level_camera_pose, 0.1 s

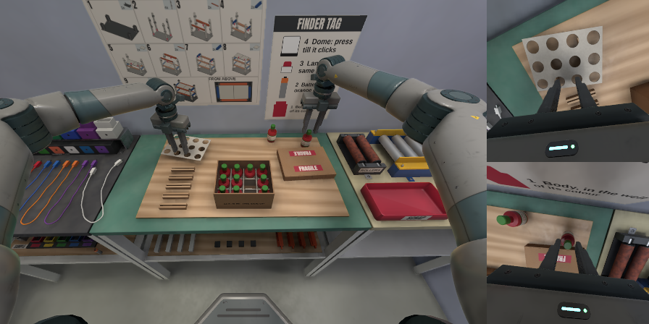R 288 510 644, 0 100 0, 100 0 0, 38. L -265 551 565, 0 100 1, 98 0 -22, 38. Base. Head 0 48. Camera 611, 0 74 67, 100 0 0
R572628411500600500600500500038 L434638391500600501598500478038 B500500500 E500500

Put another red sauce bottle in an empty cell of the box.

R572628411500600500600500500015
